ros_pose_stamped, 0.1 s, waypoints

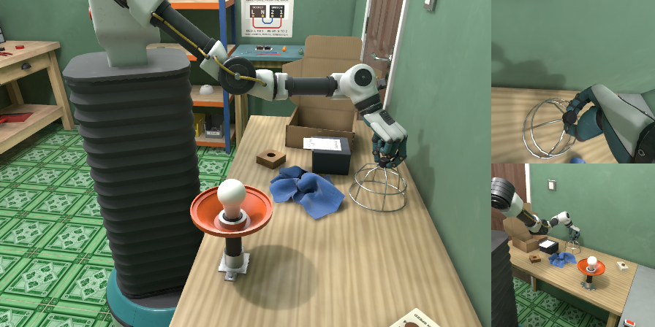R 599 -467 116, 0 0 -100, 50 -87 0, 20, tips 14 27 125, 24 62 126, 6 62 125, -10 40 62, -21 39 56. Base. Camera 38 -1162 574, 22 84 -49, 97 -26 -1
pose: {position: {x: 0.5991, y: -0.4669, z: 0.1165}, orientation: {x: 0.966, y: 0.259, z: -0.001, w: 0.001}}
gripper: {position: 0.0203}
thumb: {thumb_x: 0.0142, thumb_y: 0.0265, thumb_z: 0.1247}
index: {index_x: 0.0240, index_y: 0.0616, index_z: 0.1264}
middle: {middle_x: 0.0062, middle_y: 0.0621, middle_z: 0.1253}
ring: {ring_x: -0.0099, ring_y: 0.0399, ring_z: 0.0625}
little: {little_x: -0.0210, little_y: 0.0394, little_z: 0.0563}
base: {forward: 0.0000, left: 0.0000, turn_left: 0.000}

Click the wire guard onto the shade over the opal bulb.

pose: {position: {x: 0.5990, y: -0.4672, z: 0.1394}, orientation: {x: 0.966, y: 0.258, z: -0.003, w: 0.000}}
gripper: {position: 0.0064}
thumb: {thumb_x: 0.0159, thumb_y: 0.0444, thumb_z: 0.1200}
index: {index_x: 0.0226, index_y: 0.0520, index_z: 0.1235}
middle: {middle_x: 0.0060, middle_y: 0.0558, middle_z: 0.1228}
ring: {ring_x: -0.0099, ring_y: 0.0399, ring_z: 0.0598}
little: {little_x: -0.0206, little_y: 0.0400, little_z: 0.0543}
base: {forward: 0.0010, left: 0.0003, turn_left: 0.001}
